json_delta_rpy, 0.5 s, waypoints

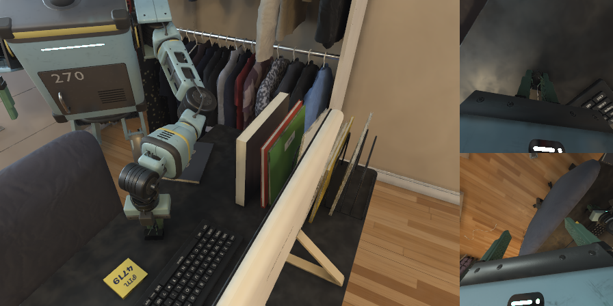R 448 -172 359, 0 0 -100, 0 100 0, 110. L 560 142 16, -17 5 -98, 24 97 0, 19. Camera 1171 187 716, -76 22 -61, 28 96 0

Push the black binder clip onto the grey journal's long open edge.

{"left": {"position": {"x": -9.0, "y": 5.9, "z": 34.9}, "rotation": {"roll": 0.7, "pitch": 1.7, "yaw": 8.4}, "grip": 0.08}}
